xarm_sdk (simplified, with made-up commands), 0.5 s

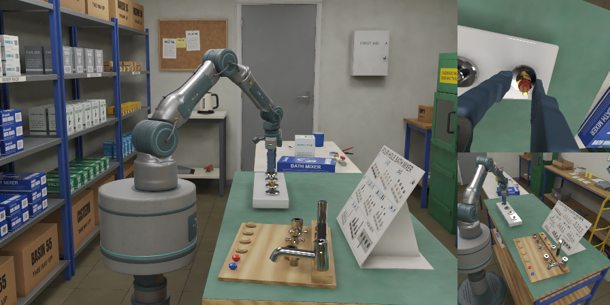R 454 513 82, 3 18 -98, 13 97 18, 40. Base. Camera 395 -1672 528, -6 98 -17, 100 6 0
arm.set_servo_cartesian([454.0, 512.9, 82.1, 169.6, 0.2, 172.4])
arm.set_gripper_position(373)
base.move(0.0, 0.0, 0.0)

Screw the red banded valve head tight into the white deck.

arm.set_servo_cartesian([436.6, 505.3, 82.0, 169.8, 0.2, 237.3])
base.move(-0.1, -0.1, 0.0)
